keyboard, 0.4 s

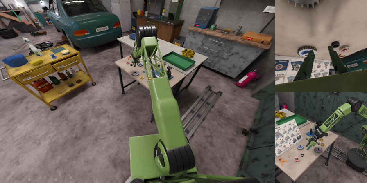R -27 739 1134, -5 84 54, -100 -1 -7, 43. Base. Camera 793, 0 76 65, 100 0 0

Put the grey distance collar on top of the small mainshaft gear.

> a48 f3 w25 i6 q8
